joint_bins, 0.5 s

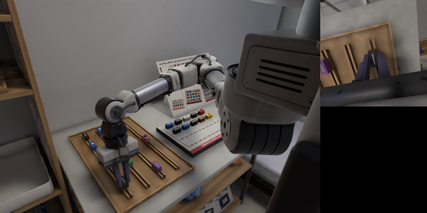R joints 40 92 -100 133 -84 81 -88, 505 157 51, -20 1 -98, -1 100 1, 17. Torso joints 599. Base. Camera 96 345 522, 70 -56 -45, -61 -79 2

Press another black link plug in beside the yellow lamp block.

175 141 157 140 157 141 125 0 128 128 128 128
